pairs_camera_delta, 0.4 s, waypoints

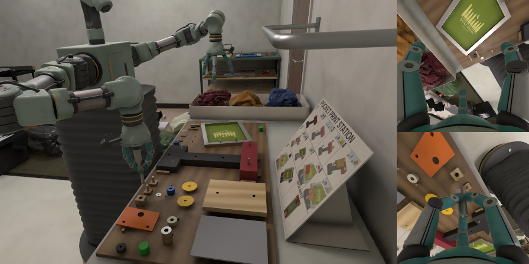R -178 111 775, 6 92 39, -23 -37 90, 4, tips 0 -9 146, 9 6 147, -10 5 147. L 89 -284 1223, 5 92 39, -20 39 -90, 142, tips 0 82 147, 71 -41 147, -71 -41 147. Base. Camera 521, -6 -92 -39

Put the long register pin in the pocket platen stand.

R: position x=+38 y=-71 z=+150 rotation rx=-0.7 ry=-6.9 rz=-2.8 grip=-4 thumb thumb_x=+0 thumb_y=+12 thumb_z=-7 index index_x=-16 index_y=-10 index_z=-10 middle middle_x=+17 middle_y=-8 middle_z=-11 | L: position x=+1 y=+0 z=+1 rotation rx=-0.1 ry=+0.0 rz=+0.0 | base forward=+0 left=+0 turn_left=+0.0
